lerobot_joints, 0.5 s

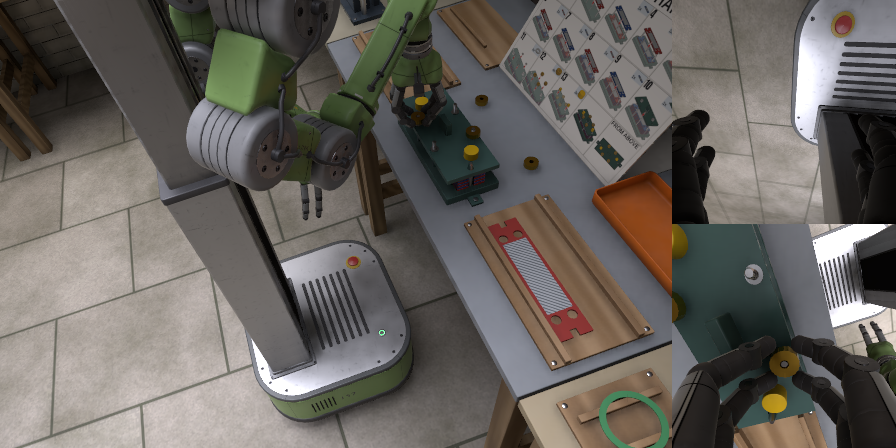R joints -38 -42 73 83 117 151 -7, 317 -16 890, 0 0 -100, -95 30 0, 12, tips 19 -14 147, 18 14 147, -18 15 147, -18 -14 146. L joints -17 -37 9 75 17 -74 129, 66 215 526, -24 12 -96, -2 -99 -12, 126, tips 18 74 147, 18 -74 147, -18 -74 147, -18 74 147. Torso joints 716. Base. Camera 21 -769 1601, 7 62 -78, 94 -30 -15
{"right_j1.pos": -37.7, "right_j2.pos": -42.2, "right_j3.pos": 73.1, "right_j4.pos": 82.9, "right_j5.pos": 117.4, "right_j6.pos": 150.6, "right_j7.pos": -7.2, "right_grip.pos": 10, "right_thumb_x.pos": 18.6, "right_thumb_y.pos": -14.2, "right_thumb_z.pos": 146.9, "right_index_x.pos": 18.4, "right_index_y.pos": 14.2, "right_index_z.pos": 146.6, "right_middle_x.pos": -18.4, "right_middle_y.pos": 15.0, "right_middle_z.pos": 146.6, "right_ring_x.pos": -18.4, "right_ring_y.pos": -14.3, "right_ring_z.pos": 146.4, "left_j1.pos": -16.6, "left_j2.pos": -36.9, "left_j3.pos": 8.7, "left_j4.pos": 75.1, "left_j5.pos": 17.4, "left_j6.pos": -73.6, "left_j7.pos": 129.0, "left_grip.pos": 100, "left_thumb_x.pos": 18.4, "left_thumb_y.pos": 74.0, "left_thumb_z.pos": 146.6, "left_index_x.pos": 18.4, "left_index_y.pos": -74.1, "left_index_z.pos": 146.5, "left_middle_x.pos": -18.4, "left_middle_y.pos": -74.0, "left_middle_z.pos": 146.6, "left_ring_x.pos": -18.4, "left_ring_y.pos": 74.1, "left_ring_z.pos": 146.5, "t1.pos": 715.9, "forward.pos": 0.0, "left.pos": 0.0, "turn_left.pos": 0.0}

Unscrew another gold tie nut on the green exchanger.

{"right_j1.pos": -37.7, "right_j2.pos": -41.8, "right_j3.pos": 72.4, "right_j4.pos": 82.7, "right_j5.pos": 117.9, "right_j6.pos": 150.0, "right_j7.pos": 36.1, "right_grip.pos": 0, "right_thumb_x.pos": 18.6, "right_thumb_y.pos": -4.3, "right_thumb_z.pos": 146.9, "right_index_x.pos": 18.4, "right_index_y.pos": 5.5, "right_index_z.pos": 146.7, "right_middle_x.pos": -18.4, "right_middle_y.pos": 6.2, "right_middle_z.pos": 146.7, "right_ring_x.pos": -18.4, "right_ring_y.pos": -8.9, "right_ring_z.pos": 146.5, "left_j1.pos": -16.6, "left_j2.pos": -37.3, "left_j3.pos": 8.9, "left_j4.pos": 75.5, "left_j5.pos": 17.5, "left_j6.pos": -74.0, "left_j7.pos": 129.1, "left_grip.pos": 100, "left_thumb_x.pos": 18.4, "left_thumb_y.pos": 74.0, "left_thumb_z.pos": 146.6, "left_index_x.pos": 18.4, "left_index_y.pos": -74.1, "left_index_z.pos": 146.5, "left_middle_x.pos": -18.4, "left_middle_y.pos": -74.1, "left_middle_z.pos": 146.5, "left_ring_x.pos": -18.4, "left_ring_y.pos": 74.1, "left_ring_z.pos": 146.5, "t1.pos": 713.8, "forward.pos": 0.1, "left.pos": 0.1, "turn_left.pos": 0.0}
